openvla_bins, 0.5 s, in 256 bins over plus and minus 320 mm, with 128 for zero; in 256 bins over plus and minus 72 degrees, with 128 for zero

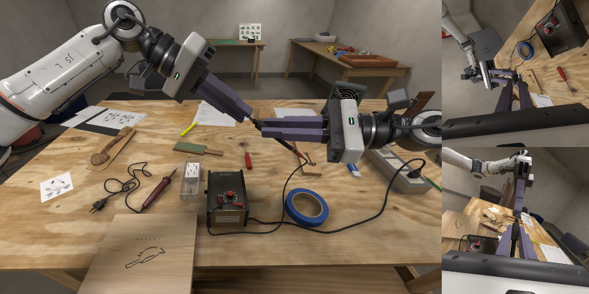R 107 -44 403, -92 -7 39, 28 -80 53, 18. L 48 -74 388, 80 50 33, -53 33 79, 15. Base. Head 0 39. Camera 468, 0 -78 -63

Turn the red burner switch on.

128 128 128 128 128 128 0 119 125 123 130 120 131 29 128 128 128 128 128
